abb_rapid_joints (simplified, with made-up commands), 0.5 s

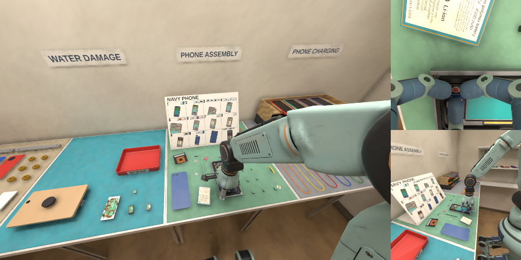R joints -6 1 131 -1 38 37, 310 32 17, -1 0 -100, 86 -51 -1, 12, tips 0 -14 132, 12 7 132, -12 7 132. Torso joints 169. Base. Camera 64 196 576, 76 -12 -64, -16 -99 0
MoveAbsJ [-5.5,0.5,131.3,-1.4,37.6,37.0], v10, fine, tool0;
g_MoveTo 11.8;
Set_thumb [0.0,-14.1,132.0];
Set_index [12.0,6.8,132.2];
Set_middle [-12.0,6.9,132.4];
Set_torso [169.2];
Set_base [0.0,0.0,0.0];

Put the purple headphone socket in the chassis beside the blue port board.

MoveAbsJ [-5.5,-0.7,130.8,-1.3,39.3,36.9], v20, fine, tool0;
g_MoveTo 12.1;
Set_index [12.2,7.0,132.2];
Set_middle [-12.1,7.0,132.3];
Set_base [-0.2,-0.2,0.0];
